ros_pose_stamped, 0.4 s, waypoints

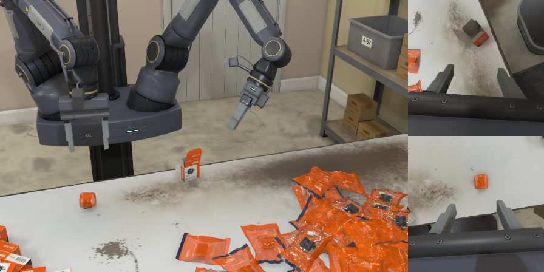R 515 -78 155, 16 -1 -99, -5 -100 1, 70. L 460 302 138, 18 -58 -80, -83 35 -44, 75. Camera 1595 -74 727, -86 22 -46, 25 97 0
right_pose: {position: {x: 0.5153, y: -0.0781, z: 0.1553}, orientation: {x: 0.997, y: -0.024, z: 0.080, w: 0.005}}
right_gripper: {position: 0.0700}
left_pose: {position: {x: 0.4599, y: 0.3024, z: 0.1375}, orientation: {x: 0.480, y: -0.817, z: 0.311, w: 0.072}}
left_gripper: {position: 0.0750}

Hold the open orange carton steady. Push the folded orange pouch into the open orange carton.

right_pose: {position: {x: 0.5254, y: -0.0912, z: 0.1215}, orientation: {x: 0.993, y: -0.033, z: 0.109, w: 0.006}}
left_pose: {position: {x: 0.4497, y: 0.2760, z: 0.0976}, orientation: {x: 0.609, y: -0.657, z: 0.403, w: 0.190}}
